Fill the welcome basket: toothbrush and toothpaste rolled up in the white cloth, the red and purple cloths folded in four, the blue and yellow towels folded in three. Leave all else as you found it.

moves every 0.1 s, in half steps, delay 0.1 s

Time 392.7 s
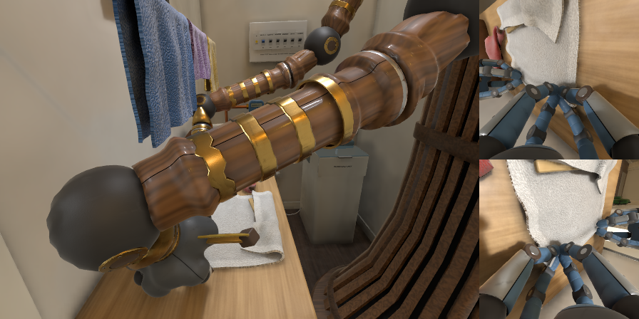C521 R473579383501573431428453449001t500491679i512501682m500511682r484506680e566488455 L476579337503574567571545447000t500509679i513500682m500490683r483494680e564486326

Rt500503499i488499496m500490496r507494497 Lt500498499i488500497r504506498
Rt500508496i483500489m501485491r514494493 Lt500493496i484500489m501514492r511505494
R504506501t500513493i476501484m501478487r520495489 Lt500488493i478500484m501522487r517505490
R504502501501500504500t500514492i474500482m501475485r523494487 L503502505499500504500t500486492i475500482m501525485r520505489
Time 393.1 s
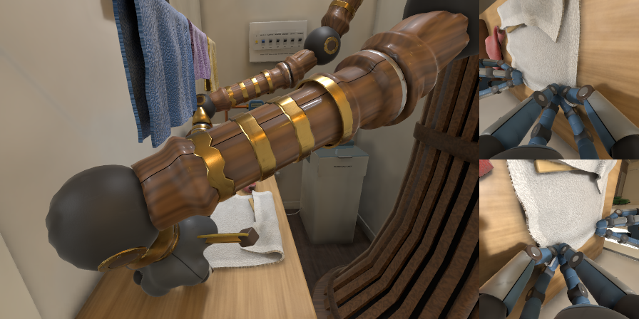C521 R473579383501573431428453449000t500491679i511500683m499509683r484506680e566488455 L476579337503574567571545447000t500509679i511500683m499492683r483495679e564486326

R502498500502500509500m501476485 L501498504498500508500t500487493i476500484
R500494502504500513500i475500484 L499494506498498510500
R497492504505500515500 L497490505496498511500
R495490503505502517500 L495488505495500513500
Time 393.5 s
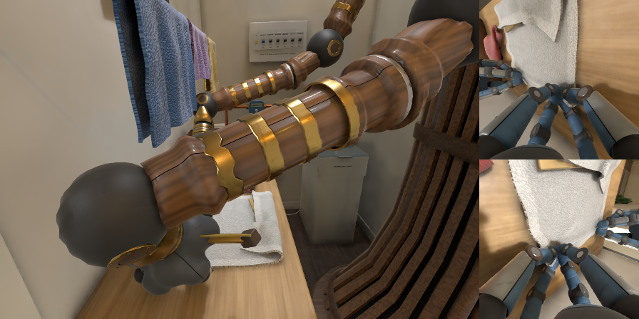C521 R472579383496574433431449448000t500492679i511500682m499508682r485506680e571491456 L476579338498575566569549447000t500508679i511500682m499493682r484494679e569489329

R493488505503502517500 L494490507497500514500
R493492507505500517500 L491492506497500514500
R487494505505502517500 L489494506495498513500
R485494505505502517500 L484494507493498515500
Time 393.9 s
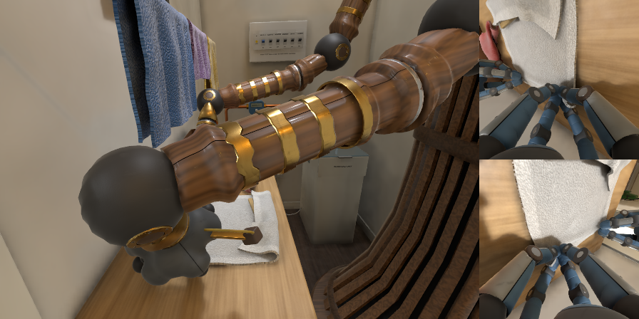C521 R470577384486576436438443446000t500492679i511500682m499509682r485506680e576493457 L473577339490576564564554445000t500508679i511500682m498493682r484494679e573492331

R482492507507502518500 L482494509493498517500
R482494509509502518500 L482494509495498515500
R482496507507502518500 L480494508495498515500
R482496507507502516500 L480496506493498515500
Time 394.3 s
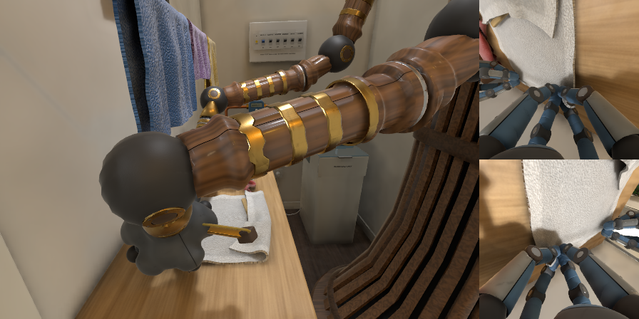C521 R464576386474576441446438444000t500492679i511500682m499509682r485506680e579494457 L468576340480578560557559443000t500508679i511500682m498493682r484494679e577493333

R482496507505504513500 L484498507493498513500
R484496507506504511500r522494487 L487498505496498511500
R491496506504502509500 L489496504496498509500
L495496503
